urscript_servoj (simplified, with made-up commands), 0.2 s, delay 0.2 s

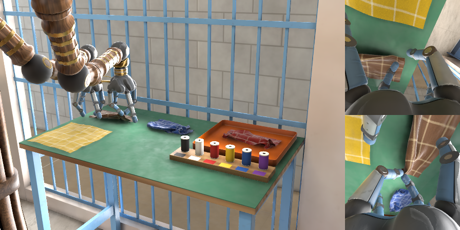R joints -39 30 25 70 -13 -97 45, 694 23 34, 0 0 -100, 87 -50 0, 0, tips 0 -10 175, 116 0 177, -1 9 174, -126 0 173. L joints -40 33 62 76 -31 -98 -49, 678 219 8, -10 0 -99, -86 50 9, 39, tips 0 29 179, 146 0 157, 0 -29 179, -146 0 157. Torso joints 515. Base. Camera -658 -1056 618, 81 49 -33, 51 -86 -2
right: servoj([-0.6807, 0.5241, 0.4427, 1.2281, -0.2202, -1.6990, 0.7818])
right: rq_move(255)
right: set_thumb([0.000, -0.010, 0.175])
right: set_index([0.116, 0.000, 0.177])
right: set_middle([-0.001, 0.009, 0.174])
right: set_ring([-0.126, 0.000, 0.173])
left: servoj([-0.6954, 0.5800, 1.0817, 1.3248, -0.5384, -1.7078, -0.8633])
left: rq_move(204)
left: set_thumb([0.000, 0.029, 0.179])
left: set_index([0.146, 0.000, 0.157])
left: set_middle([0.000, -0.029, 0.179])
left: set_ring([-0.146, 0.000, 0.157])
set_torso([0.515])
set_base([0.000, 0.000, 0.0000])

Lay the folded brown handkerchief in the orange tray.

right: servoj([-0.6804, 0.5246, 0.4427, 1.2272, -0.2203, -1.6986, 0.7818])
right: set_thumb([0.000, 0.007, 0.163])
right: set_index([0.116, 0.000, 0.176])
right: set_middle([0.000, -0.016, 0.155])
right: set_ring([-0.129, 0.000, 0.171])
left: servoj([-0.6801, 0.5860, 1.0760, 1.2960, -0.5407, -1.6891, -0.8595])
left: rq_move(203)
left: set_thumb([0.000, 0.029, 0.180])
left: set_middle([0.000, -0.030, 0.179])
left: set_ring([-0.147, 0.000, 0.158])
set_base([0.000, 0.000, 0.0003])
